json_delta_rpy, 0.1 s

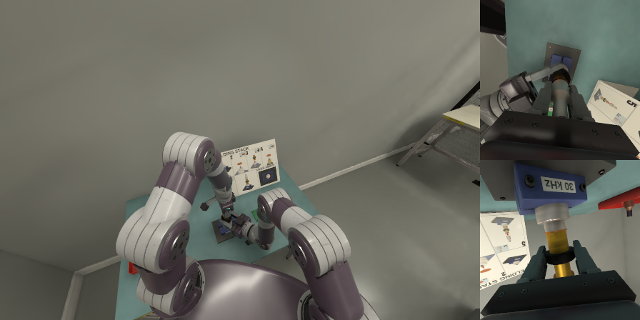R 369 155 120, 40 88 -25, -91 41 0, 51. L 367 151 185, 0 0 -100, 82 57 0, 33. Base. Camera 21 17 886, 70 13 -70, 19 -98 0

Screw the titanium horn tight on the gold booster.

{"right": {"grip": 0.44}, "left": {"rotation": {"roll": 0.0, "pitch": 0.0, "yaw": -11.8}, "grip": 0.00}}
